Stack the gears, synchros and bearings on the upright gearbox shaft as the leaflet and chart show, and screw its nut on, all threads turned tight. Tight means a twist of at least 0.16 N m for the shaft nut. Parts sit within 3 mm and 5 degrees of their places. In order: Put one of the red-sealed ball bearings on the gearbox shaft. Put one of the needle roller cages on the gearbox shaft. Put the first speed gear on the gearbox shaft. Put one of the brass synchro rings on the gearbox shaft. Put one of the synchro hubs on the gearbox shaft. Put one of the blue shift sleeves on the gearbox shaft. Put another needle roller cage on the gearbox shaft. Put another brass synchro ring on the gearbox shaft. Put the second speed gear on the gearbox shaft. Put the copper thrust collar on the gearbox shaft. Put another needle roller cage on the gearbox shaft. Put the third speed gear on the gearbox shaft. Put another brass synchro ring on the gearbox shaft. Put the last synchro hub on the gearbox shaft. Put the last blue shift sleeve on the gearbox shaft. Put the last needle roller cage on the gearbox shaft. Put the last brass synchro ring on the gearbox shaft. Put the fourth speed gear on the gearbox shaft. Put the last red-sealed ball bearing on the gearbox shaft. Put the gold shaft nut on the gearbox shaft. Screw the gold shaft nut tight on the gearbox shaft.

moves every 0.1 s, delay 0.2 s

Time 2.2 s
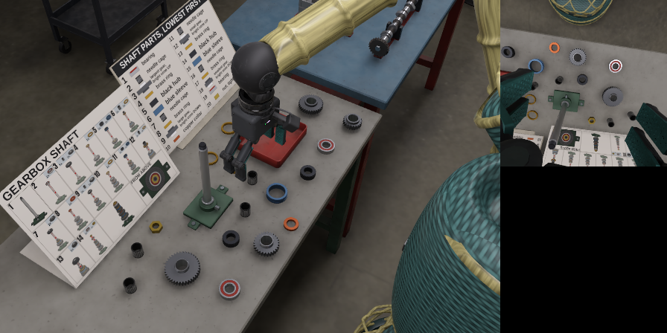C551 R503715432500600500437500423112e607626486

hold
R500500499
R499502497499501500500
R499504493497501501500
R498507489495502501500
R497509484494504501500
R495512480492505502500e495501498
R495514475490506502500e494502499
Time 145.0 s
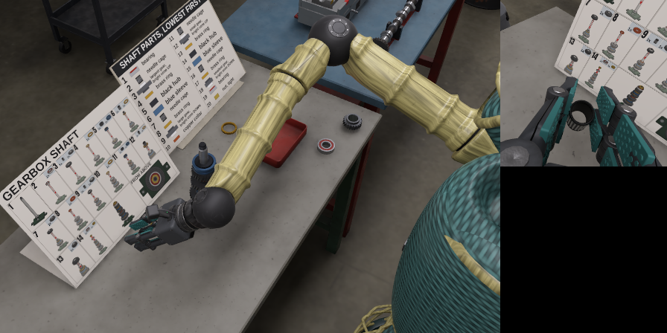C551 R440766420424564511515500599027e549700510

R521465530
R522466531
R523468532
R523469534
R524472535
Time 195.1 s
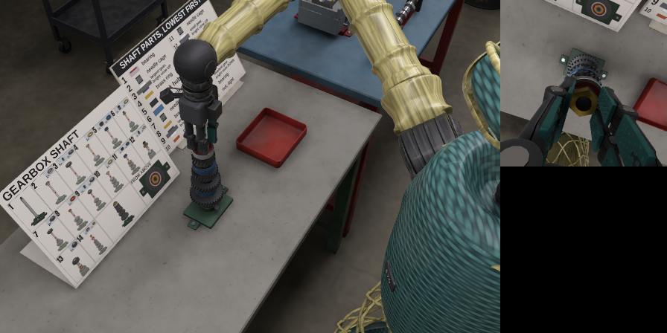C551 R473739465500600500553500585030e552677556

R501500500500550500500
R501500500500550500500e502494499
R501500500499542499500
R501500500499533499500
R501500499500519500500
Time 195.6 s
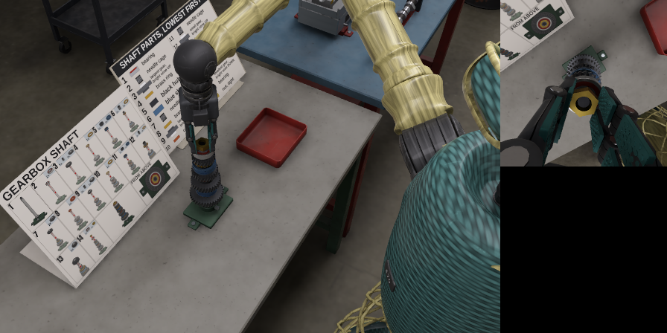C551 R473739465500600500600500508030e553673555

R501500499500507500500
hold
hold
R501500500500500500513
hold
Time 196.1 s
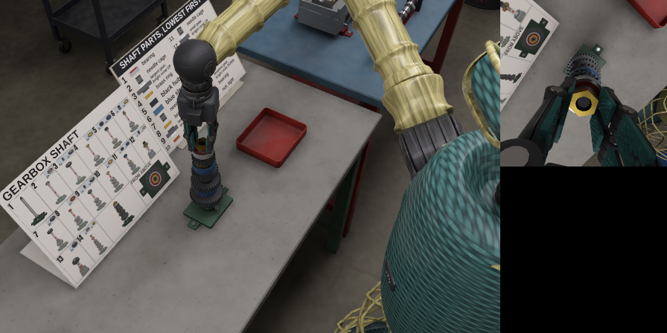C551 R473739465500600500599500484030e553672554

hold
hold
R500499499500495500500
R500499499500485500500
R500500499500473500500
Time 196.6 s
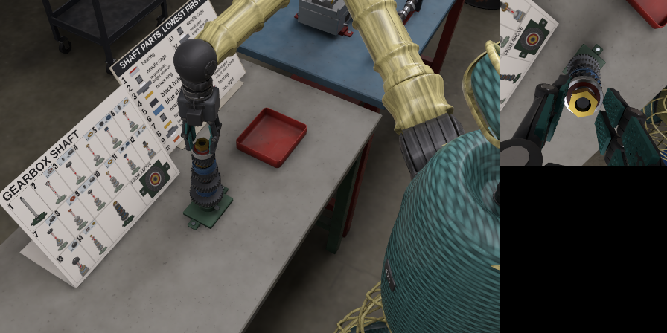C551 R473739465500600500599500485043e554672555

R500500499501461500500
R500500500501453500500
R500499500500451500500e498511504
R500499499500450500500
R500500500500450500500
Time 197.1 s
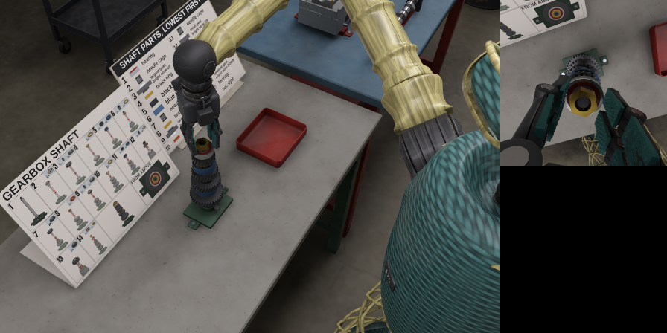C551 R473739465500600500587500550043e553674555

R500500499500451500500
R501500499500450501500
R501499499500451501500
R500499500500451500500
R500500500500450500500e498509502
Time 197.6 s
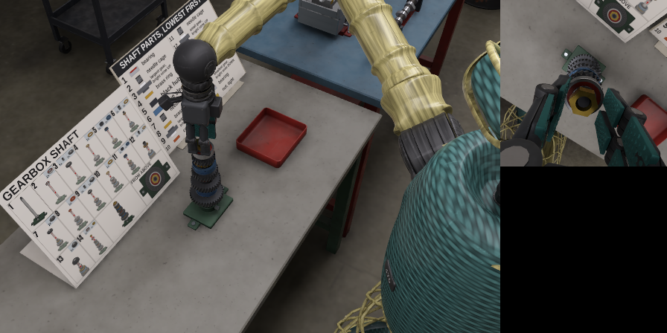C551 R473739465500600500509500600043e552678556

R500500499500450500500
R500500500500450500500
R500500499500450500500
R500499499500451500500
R500499499500451501500
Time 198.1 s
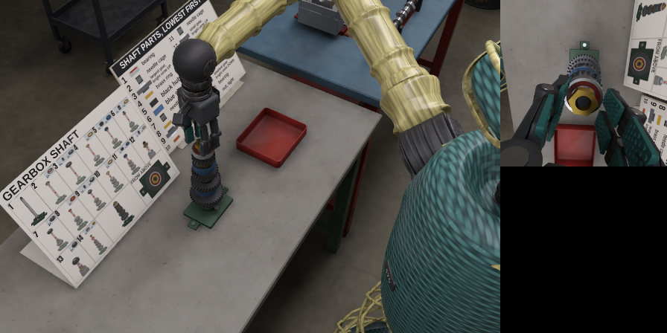C551 R473739465500600500424500564043e551682557

R501500500500450501500
R501500500500451500500
R500499499501451500500e497506501
R500500499501451500500
R500500499500451500500
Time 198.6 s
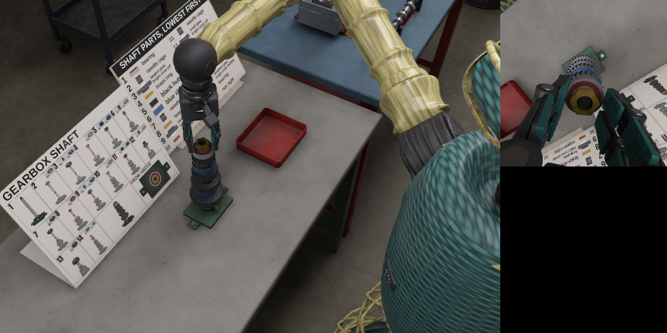C551 R473739465500600500403500475043e550684558

R500500499500450500500
R500500499500450500500
R500500499500450500500
R501499500500450500500
R501499500500453501500
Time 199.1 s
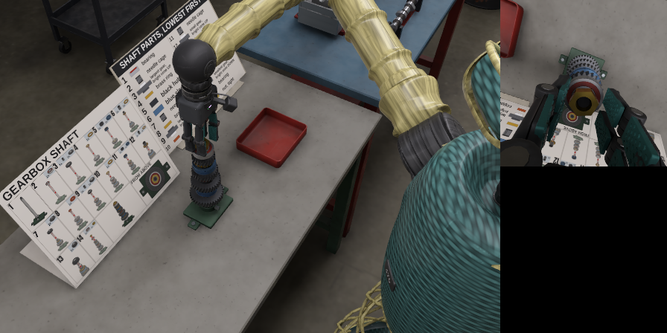C551 R473739465500600500464500407043e549686558

R500500499500462501500
R500500499500472500500
R500500499500485500500
hold
hold
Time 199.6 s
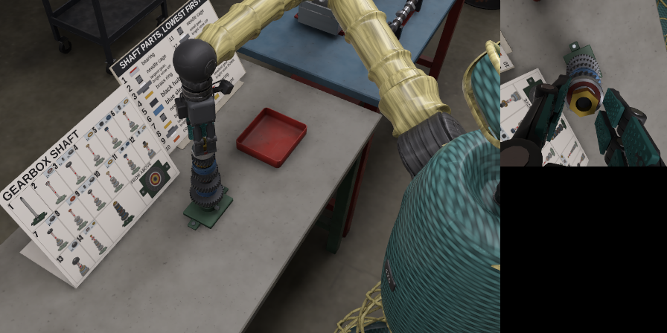C551 R473739465500600500535500406043e549688558

R500499500500501500472
hold
hold
hold
R500500500501502500500
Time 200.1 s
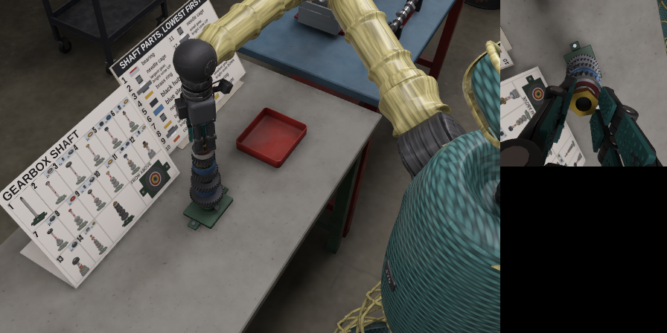C551 R473739465500600500535500406030e549688558

R500500500501512500500
R500500500500525500500
R500500500500537500500e500500500
R500500500500546499500
R500500500500549499500
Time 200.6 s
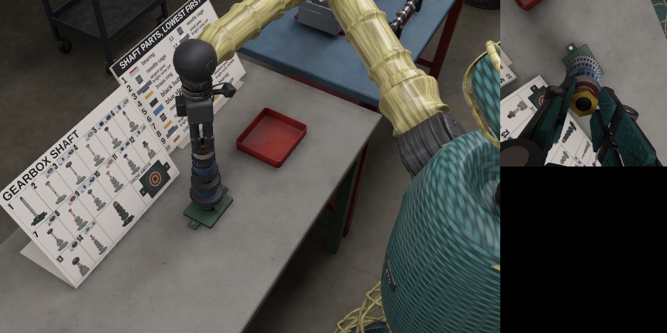C551 R473739465500600500509500400030e549688558

R500500500500550500500
R500500500500551500500
R500500500500550499500
R500500500500549499500
R500500500500550500500e501499500
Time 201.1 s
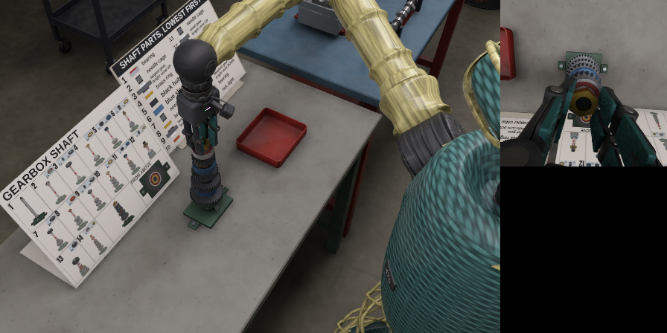C551 R473739465500600500431500428030e550686558

R500500500500550500500
R500500500500549499500
R500500500500550500500
R501500500500550500500
R501500500500550499500
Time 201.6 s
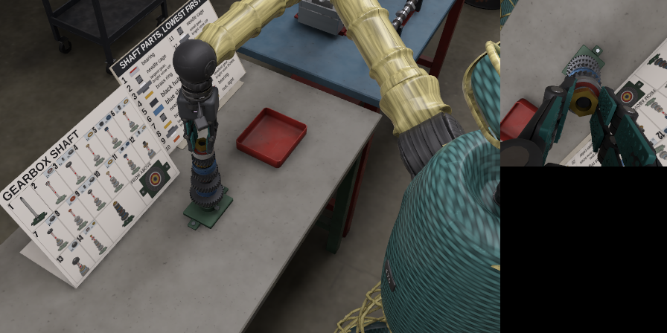C551 R473739465500600500403500523030e550684557

R501500500500550499500
R500500500500549500500e501498500
R501500500499550500500
R501500500499549499500
R501500500500549499500
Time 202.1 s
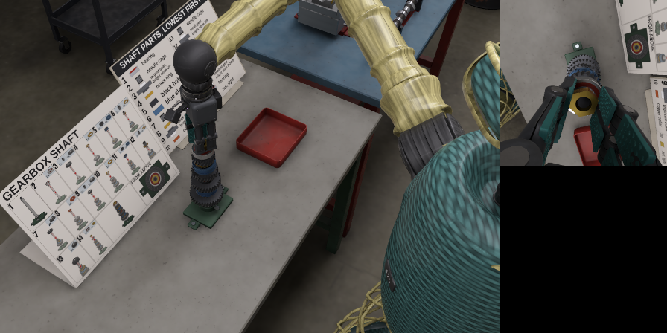C551 R473739465500600500464500593030e551681557

R501500500500550499500
R501500500500549500500
R501500500500549500500
R500500500500550499500e501495499
R500500500500550499500
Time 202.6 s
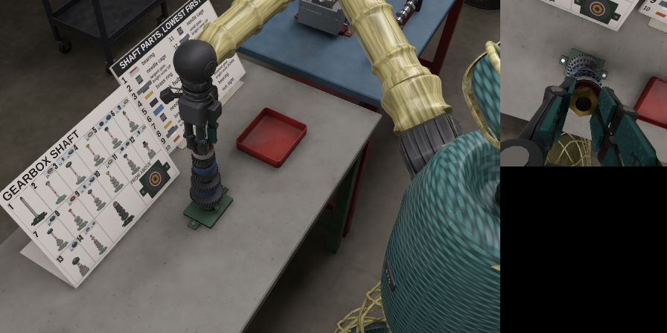C551 R473739465500600500554500584030e552677556

R501500500499549500500
R501500500500549500500
R501500500500541499500
R500500500500531500500
R500500500500517500500
